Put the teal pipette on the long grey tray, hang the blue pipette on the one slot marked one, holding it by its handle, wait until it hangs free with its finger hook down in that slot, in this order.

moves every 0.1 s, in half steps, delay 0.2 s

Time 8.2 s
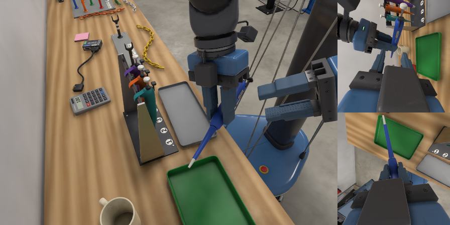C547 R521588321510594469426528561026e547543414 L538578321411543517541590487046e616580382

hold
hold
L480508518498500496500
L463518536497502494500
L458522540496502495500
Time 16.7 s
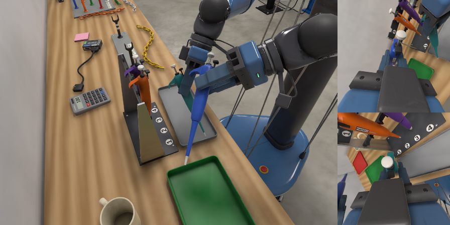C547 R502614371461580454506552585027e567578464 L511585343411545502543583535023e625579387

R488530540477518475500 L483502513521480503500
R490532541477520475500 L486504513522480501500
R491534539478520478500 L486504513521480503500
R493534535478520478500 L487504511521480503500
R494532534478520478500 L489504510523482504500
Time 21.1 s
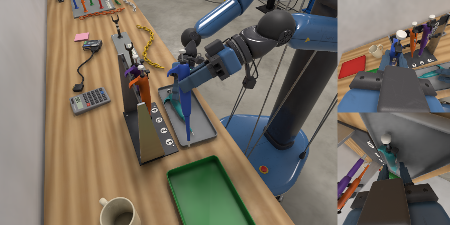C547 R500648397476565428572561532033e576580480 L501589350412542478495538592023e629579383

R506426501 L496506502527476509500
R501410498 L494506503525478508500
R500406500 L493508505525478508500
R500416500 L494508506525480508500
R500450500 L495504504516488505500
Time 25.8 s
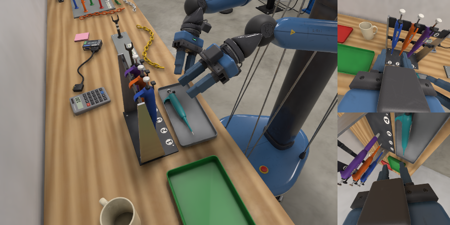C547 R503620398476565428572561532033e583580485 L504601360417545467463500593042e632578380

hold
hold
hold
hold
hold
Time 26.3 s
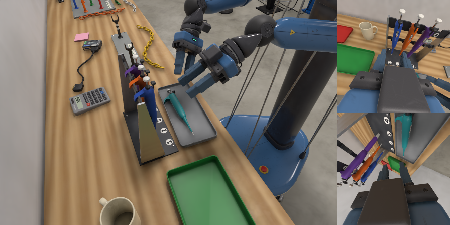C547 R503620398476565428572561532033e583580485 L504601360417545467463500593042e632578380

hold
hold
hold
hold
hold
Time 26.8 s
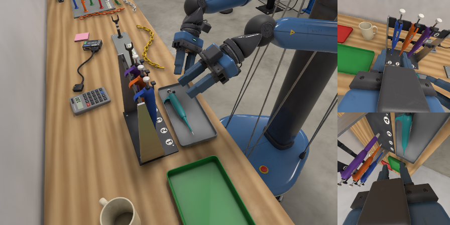C547 R503620398476565428572561532033e583580485 L503601360417545467463500593042e632578380

hold
hold
hold
hold
hold
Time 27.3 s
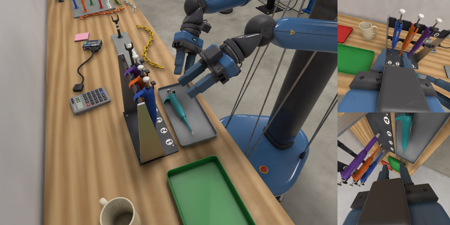C547 R503620398476565428572561532033e583580485 L504601360417545467463500593042e632578380

hold
hold
hold
hold
hold
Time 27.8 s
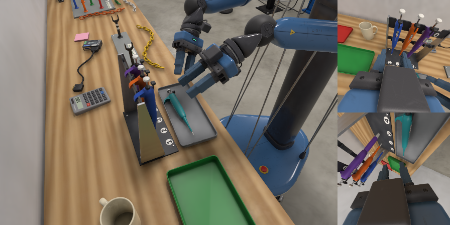C547 R503620398476565428572561532033e583580485 L504601360417545467463500593042e632578380

done
